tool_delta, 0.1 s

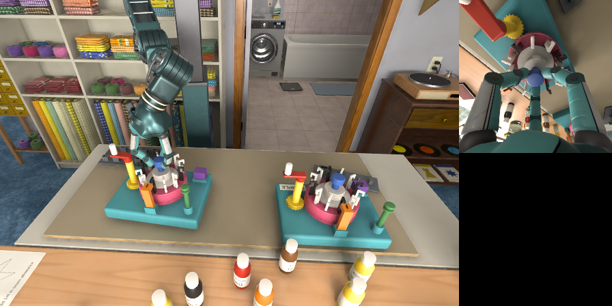R -186 406 518, 0 100 0, 95 0 30, 25, tips 0 -21 152, 18 10 152, -18 10 152. Base. Camera 559, 0 59 80, 100 0 0

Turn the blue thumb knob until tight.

R500499499500500499485t500505498i494497498m506496497 B500500500
